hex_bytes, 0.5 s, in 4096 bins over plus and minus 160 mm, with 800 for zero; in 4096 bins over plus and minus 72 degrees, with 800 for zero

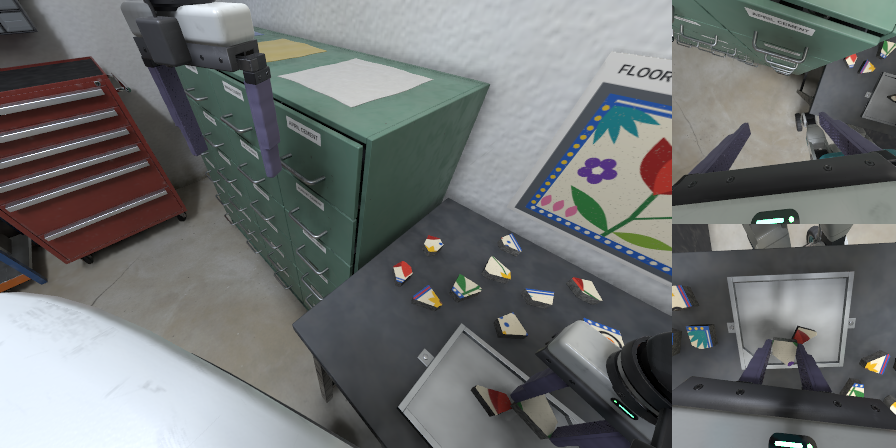R 288 432 46, 1 100 0, -52 0 85, 45. L -150 188 321, 0 100 0, 91 0 -41, 128. Base. Camera 501, 0 72 69, 100 0 0

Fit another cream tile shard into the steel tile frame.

A909B28667F7804590BA6800800800800800800000800800800
